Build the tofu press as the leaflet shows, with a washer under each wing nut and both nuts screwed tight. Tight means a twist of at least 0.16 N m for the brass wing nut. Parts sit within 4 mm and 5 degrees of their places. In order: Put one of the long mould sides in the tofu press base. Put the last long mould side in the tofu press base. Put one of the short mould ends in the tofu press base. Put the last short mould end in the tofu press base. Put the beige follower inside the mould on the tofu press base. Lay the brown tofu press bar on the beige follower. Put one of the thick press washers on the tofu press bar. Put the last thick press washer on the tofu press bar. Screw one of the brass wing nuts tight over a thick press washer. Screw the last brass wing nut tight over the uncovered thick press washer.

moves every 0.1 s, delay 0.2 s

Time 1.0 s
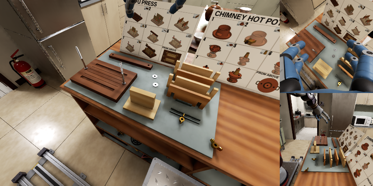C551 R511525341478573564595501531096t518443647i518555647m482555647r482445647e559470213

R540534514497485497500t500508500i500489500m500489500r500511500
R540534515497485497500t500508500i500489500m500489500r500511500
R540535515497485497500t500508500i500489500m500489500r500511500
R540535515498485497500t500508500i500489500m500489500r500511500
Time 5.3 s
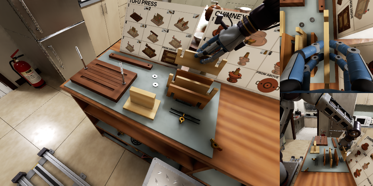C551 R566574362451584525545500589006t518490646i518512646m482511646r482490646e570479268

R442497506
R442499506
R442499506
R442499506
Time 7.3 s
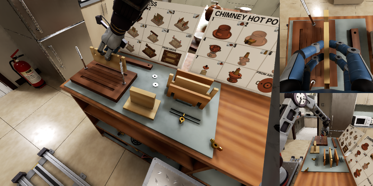C551 R463581371451584524545500589006t518490646i518512646m482511646r482490646e529486279

hold
R501500500
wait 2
R500502500
R499504500
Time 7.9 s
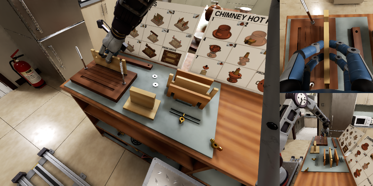C551 R463584371451584524545500589006t518490646i518512646m482511646r482490646e529487280

R499507500
R499508500500499500500
R500509500
R500507500
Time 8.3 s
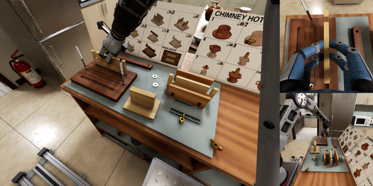C551 R462585371451584524545500589006t518490646i518512646m482511646r482490646e528488281

R500504500
hold
hold
Rt500510496i500485494m500486494r500515494
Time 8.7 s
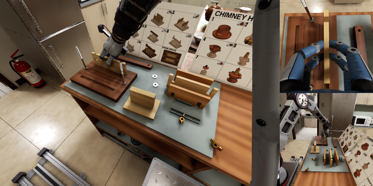C551 R462588372451584524545500590006t518490646i518512646m482512646r482489646e528488282

R500500500t500499500i500499500m500499500r500501500
Ri500501500m500501500r500499500
R500498500
R500492501t500500499i500500499m500500499r500500499
R500483501t500499500i500500499m500500499
R501471500t500495500i500504500m500504500r500495500
R506464497t500497500i500502500m500503500r500496500
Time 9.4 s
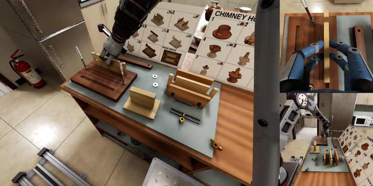C551 R462587372451584524544500590010t518488646i518514646m482514646r482487647e528488282

R522470491t500495500i500505500m500505500r500494500
R540485485i500503500m500503500
R550495482499500499500
R551499481i500501501m500501501
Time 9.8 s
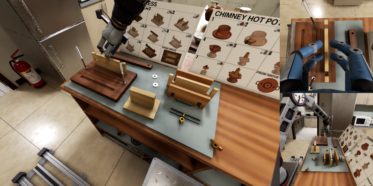C551 R466575370451584524544500590017t518483646i518517646m482517646r482483646e532484276

R551501480499500498500
R552501480
R552501480
R552500481499501499500
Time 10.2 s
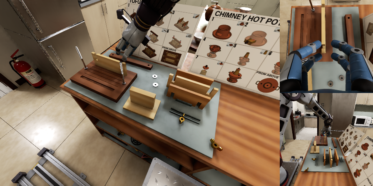C551 R490574362452585524545500590022t518481646i518519647m482520647r482480646e544476265

R552500481499501498500
R552500481499500498500
R552501481
R551501480499500498500
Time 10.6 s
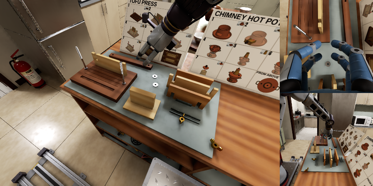C551 R509574355453585524545500589022t518481646i518519647m482520647r482480646e549474258

R551501480
R551500481499500498500
R552500481
R551501481
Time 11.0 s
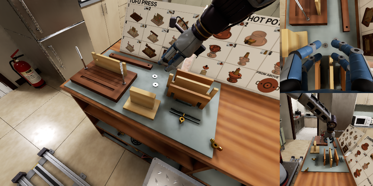C551 R533574346455586523545500589022t518481646i518519647m482520647r482480646e556471250

R548506482499500498500
R540511485
R524516491
R509516497
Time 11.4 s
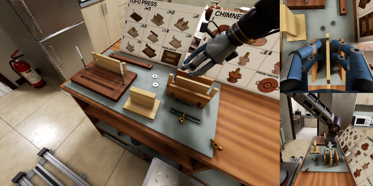C551 R551574340456587523545499589022t518481646i518519647m482520647r482480646e559471247

R501512500
hold
hold
R500500500
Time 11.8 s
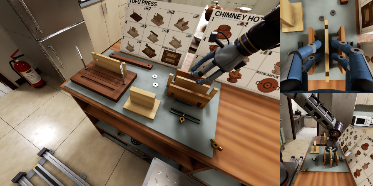C551 R558581337456587522545500589022t518481646i518519647m482520647r482480646e561472250

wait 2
R500506500
R500513501
R500520501
R500523500
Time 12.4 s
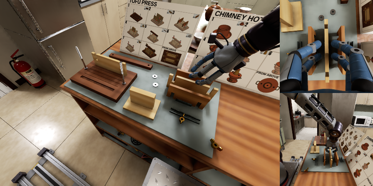C551 R558581338457587522545500589022t518481646i518519647m482520647r482480646e562472250

R499522499
R500517500t500501501i500498500m500498500r500501501
R500510500t500504501i500494500m500494500r500504501
Rt500505500r500505500
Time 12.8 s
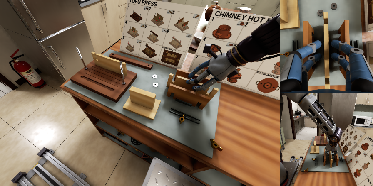C551 R557591338456587522545500589022t518481646i518519647m482519647r482480646e564474257

R500501500t500506500i500494500m500494500r500506500
Rt500506500i500494500m500494500r500506500
R500500500t500505500i500494500m500494500r500506500
Rt500500499i500499499m500499499r500503499
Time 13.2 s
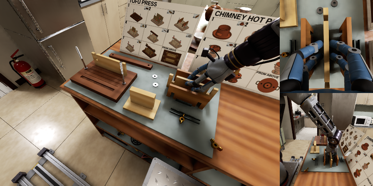C551 R558593338457587522545500589011t518486647i518514647m482514647r482485647e564474257

R500499500t500509496i500487494m500488494r500512495
R500492500t500517492i500477488m500477488r500522489
R500483500t500522489i500470483m500470483r500529483
R500469500m500471484
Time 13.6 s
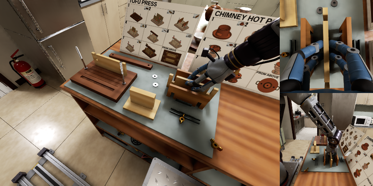C551 R558593338457587522545500589007t518488647i518512647m482512647r482488647e564474257

R499457501r500528484
R494448501
R487448502
R472457503
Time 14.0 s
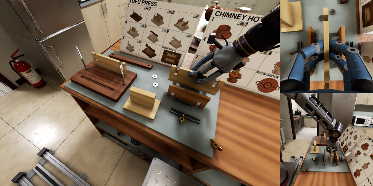C551 R557578338457587523545499589006t518489646i518511647m482511646r482489646e561472250

R457468504500500500500
R448478505
R445483506
R445486506
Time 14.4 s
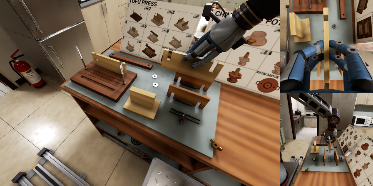C551 R541561339457588522545499589006t518489646i518511647m482511646r482489646e556469239

R444486505
R444486506
R444486506
R445486506
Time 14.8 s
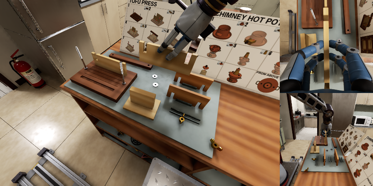C551 R518555341458588522545499589006t518489646i518511647m482511646r482489646e553469238

R445485505
R444485506
R444486506
R445486506
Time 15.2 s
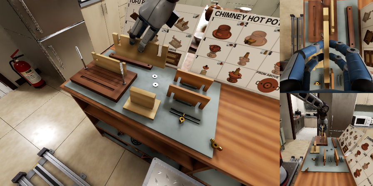C551 R498550342457588522545499589006t518489646i518511647m482511646r482489646e550470240

R445485505
R444485506
R444488506
R446498506
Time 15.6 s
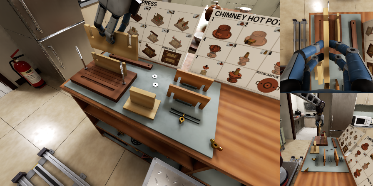C551 R472543345457588522545500589006t518489646i518511647m482511646r482489646e542472249

R450510505
R464530503
R481546501
R494555501
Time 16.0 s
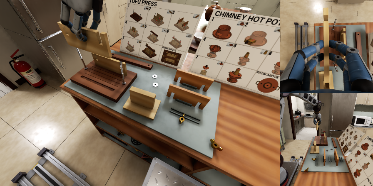C551 R452548346457588522545500589006t518489646i518511647m482511646r482489646e532475257

R499557500
R501557499
R501553499
R500540500
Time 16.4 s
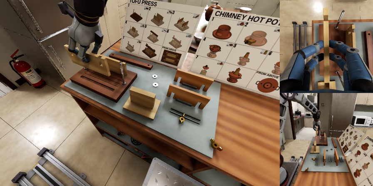C551 R450568347457588522545500589006t518489646i518511647m482511646r482489646e529478261

R500525500
R501512499
R501505499
R500501500
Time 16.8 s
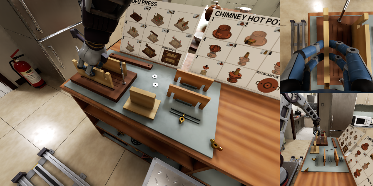C551 R450583347457587522545500589006t518489646i518511647m482511646r482489646e525481266

hold
R500500500
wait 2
R500502500
R499504500
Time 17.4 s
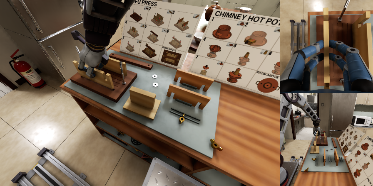C551 R450584346457587522545500589006t518489646i518511647m482511646r482489646e525481266

R499507500501500500500
R499509500501499501500
R500509500
R500508501
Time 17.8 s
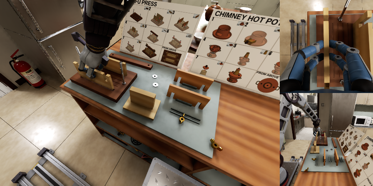C551 R450585347457587523545499589006t518489646i518511647m482511646r482489646e524481267

R500504500
hold
hold
hold
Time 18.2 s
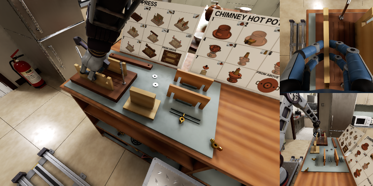C551 R450588347456587523545499589006t518489646i518511647m482511646r482489646e524482268

Rt500511496i500484493m500485494r500515494
R500500500t500501500i500499500m500499500r500501500
R500499500t500499500i500501500m500501500r500499500
hold
Rt500500499i500500499m500500499r500500499
Rt500499499i500500499m500500499r500500499
Rt500495500i500504500m500504500r500496500
Rt500493500i500507500m500507500r500493500
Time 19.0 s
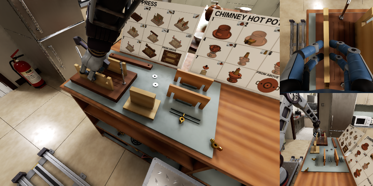C551 R450588347456587523545499589011t519487646i518514647m482513646r482487646e524482268

Rt500495500i500505500m500505500r500494500
R500498500t500498500r500497500
R500493500e500493499
R500485499e499485499
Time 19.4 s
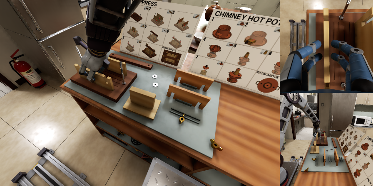C551 R450588347456587523545499589022t518481647i518519647m482519646r482481646e524482268

R499477499e499479498
R500473500e500477496
R500473500e500478496
R500477500e499479497
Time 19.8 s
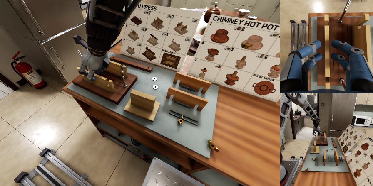C551 R450587347456587523545499589023t518481647i518519647m482519646r482481646e524483268

R500481500e498480498
R500480500e498480498
R500479500e498480498
R500479500e498480498
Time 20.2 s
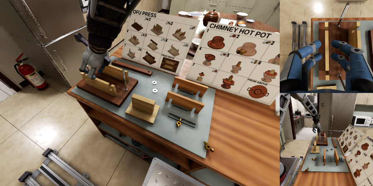C551 R451586348456587523545499589023t518481647i518519647m482519646r482481646e525483268

R500482500e497481499
R501489501e496485501
hold
hold
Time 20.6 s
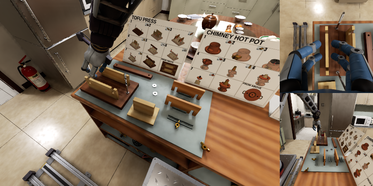C551 R452587351456587523545499589023t518481647i518519647m482519646r482481646e525483270

hold
hold
hold
R500491500
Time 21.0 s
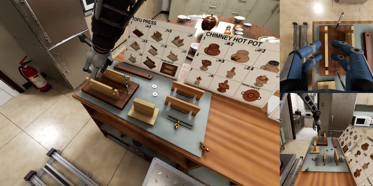C551 R452588351456587523545499589023t518481647i518519647m482519646r482481646e524483271

R503484499500500499500t500499500i500501500m500501500
R517484496499500497500
R534492493498501495500
R547501490497501494500
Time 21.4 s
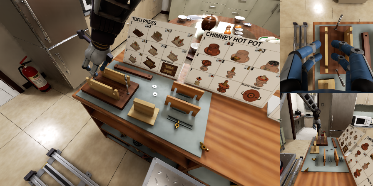C551 R453584351457587523545499589023t518480647i518520647m482519646r482481646e525482269

R552509488496500493500
R554513488495500493500
R554513488496500493500
R554513488496500492500
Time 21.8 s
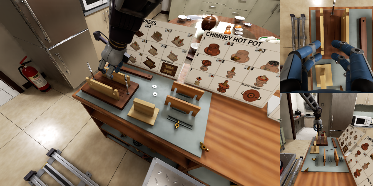C551 R473585347464591519545499589024t518480647i518520647m482520646r482481646e532478265

R554512487496500492500
R554513488496500492500
R554513488496501492500
R554514488496501492500
